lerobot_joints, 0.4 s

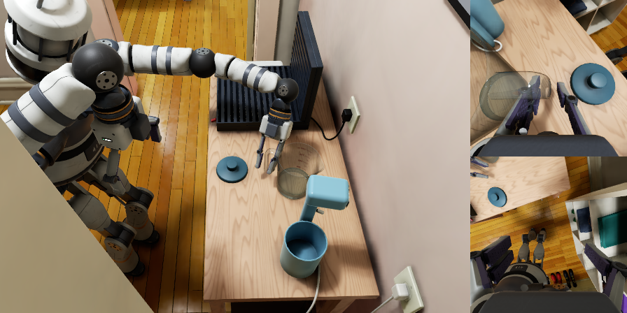R joints 170 30 73 78 -45 -113 50, 368 -172 1112, 0 0 -100, 0 -100 0, 120. L joints 110 22 94 37 -58 -85 -87, 576 121 802, -7 -59 -81, -98 18 -4, 31. Torso joints 376. Camera 667 -494 1654, -18 58 -80, 96 29 0
{"right_j1.pos": 169.6, "right_j2.pos": 29.9, "right_j3.pos": 72.8, "right_j4.pos": 77.8, "right_j5.pos": -44.5, "right_j6.pos": -112.5, "right_j7.pos": 49.6, "right_grip.pos": 100, "left_j1.pos": 110.2, "left_j2.pos": 21.6, "left_j3.pos": 93.8, "left_j4.pos": 37.3, "left_j5.pos": -57.9, "left_j6.pos": -84.5, "left_j7.pos": -87.3, "left_grip.pos": 25, "t1.pos": 375.5}

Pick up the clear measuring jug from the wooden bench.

{"right_j1.pos": 169.6, "right_j2.pos": 29.9, "right_j3.pos": 72.8, "right_j4.pos": 77.9, "right_j5.pos": -44.5, "right_j6.pos": -112.5, "right_j7.pos": 49.6, "right_grip.pos": 100, "left_j1.pos": 109.9, "left_j2.pos": 20.7, "left_j3.pos": 93.7, "left_j4.pos": 35.7, "left_j5.pos": -57.7, "left_j6.pos": -84.5, "left_j7.pos": -88.0, "left_grip.pos": 0, "t1.pos": 375.5}
